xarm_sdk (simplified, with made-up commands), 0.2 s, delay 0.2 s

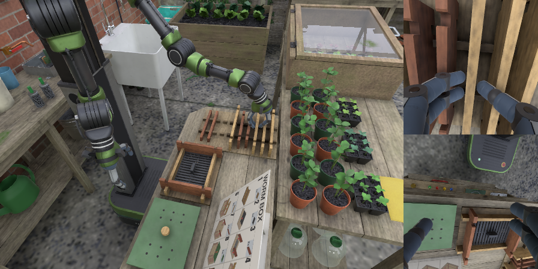R 289 -423 216, 3 28 -96, -26 93 26, 100, tips 0 -59 146, 12 58 147, -12 58 147. L 704 45 73, -5 0 -100, 100 0 -5, 15, tips 0 16 146, 12 -15 147, -12 -15 147. Base. Camera 697 -822 864, -21 67 -71, 97 26 -4
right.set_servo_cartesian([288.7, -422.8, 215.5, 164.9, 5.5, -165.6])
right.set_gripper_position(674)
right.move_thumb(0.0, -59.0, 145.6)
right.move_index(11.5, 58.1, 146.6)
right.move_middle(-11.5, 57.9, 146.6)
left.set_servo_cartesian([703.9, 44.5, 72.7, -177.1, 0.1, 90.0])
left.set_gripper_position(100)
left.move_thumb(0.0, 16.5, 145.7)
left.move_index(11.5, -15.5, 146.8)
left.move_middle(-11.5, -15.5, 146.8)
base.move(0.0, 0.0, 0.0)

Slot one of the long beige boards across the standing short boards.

right.set_servo_cartesian([288.7, -422.9, 215.5, 164.9, 5.5, -165.6])
right.set_gripper_position(676)
right.move_thumb(0.0, -59.3, 145.6)
right.move_index(11.5, 58.4, 146.4)
right.move_middle(-11.5, 58.3, 146.6)
left.set_servo_cartesian([703.9, 44.5, 72.6, -177.1, 0.1, 90.0])
left.set_gripper_position(0)
left.move_thumb(0.0, 4.7, 141.7)
left.move_index(11.5, -5.9, 144.3)
left.move_middle(-11.5, -5.8, 144.2)
base.move(0.1, 0.2, 0.0)
